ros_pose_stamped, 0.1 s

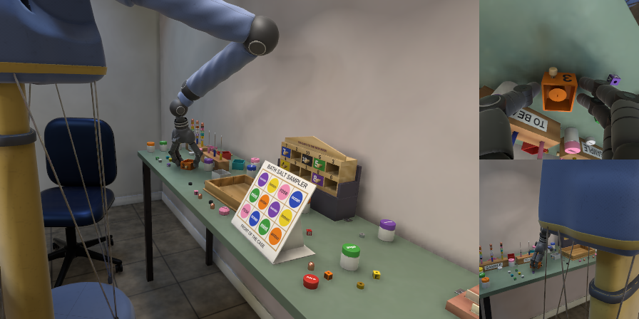R 522 -143 32, 25 10 -96, -39 92 0, 63, tips 0 -43 177, 15 42 178, -15 42 178. Base. Camera -338 -1343 442, 68 68 -26, 72 -70 4
pose: {position: {x: 0.5217, y: -0.1434, z: 0.0316}, orientation: {x: -0.196, y: 0.971, z: 0.027, w: 0.133}}
gripper: {position: 0.0626}
thumb: {thumb_x: 0.0000, thumb_y: -0.0431, thumb_z: 0.1767}
index: {index_x: 0.0152, index_y: 0.0420, index_z: 0.1780}
middle: {middle_x: -0.0152, middle_y: 0.0421, middle_z: 0.1782}
base: {forward: 0.0000, left: 0.0000, turn_left: 0.000}

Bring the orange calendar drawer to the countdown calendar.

pose: {position: {x: 0.5219, y: -0.1432, z: 0.0317}, orientation: {x: -0.196, y: 0.971, z: 0.027, w: 0.133}}
gripper: {position: 0.0528}
thumb: {thumb_x: 0.0000, thumb_y: -0.0381, thumb_z: 0.1767}
index: {index_x: 0.0152, index_y: 0.0370, index_z: 0.1780}
middle: {middle_x: -0.0152, middle_y: 0.0371, middle_z: 0.1782}
